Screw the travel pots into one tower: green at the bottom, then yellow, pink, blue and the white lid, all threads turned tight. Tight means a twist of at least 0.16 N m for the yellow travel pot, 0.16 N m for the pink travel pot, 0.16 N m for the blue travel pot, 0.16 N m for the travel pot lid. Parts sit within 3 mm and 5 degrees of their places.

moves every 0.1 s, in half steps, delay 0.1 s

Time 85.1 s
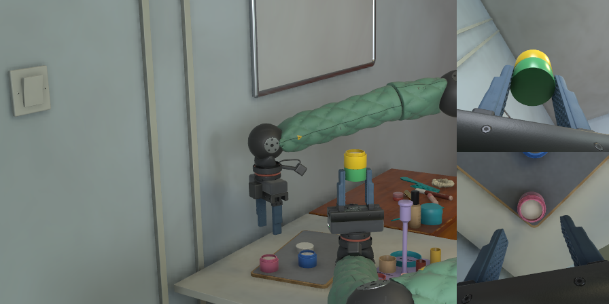C514 R519654674500600500550500413062e642577700 L562600617500400500600500499044e554623496

R503546502499480502500 L504496500500528500500
R503516499 L504496500
R504502500502498501500
L503494499500500500500
R503496499
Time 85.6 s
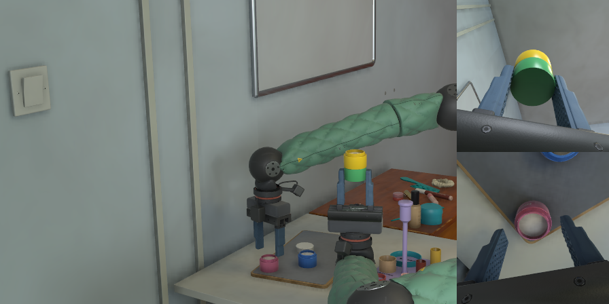C514 R518666674500600500564500423062e641584702 L562600617500400500597500476044e555623496

hold
hold
hold
R503494499
hold
R503496499
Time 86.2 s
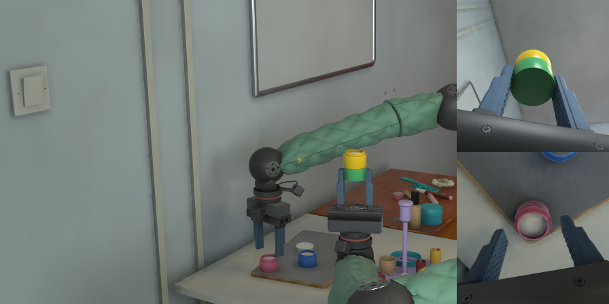C514 R518666674500600500564500423062e641584701 L562600617500400500597500476044e555623496

hold
R503498499500500500495
R500504500
R498514499
R500526500
R502534501
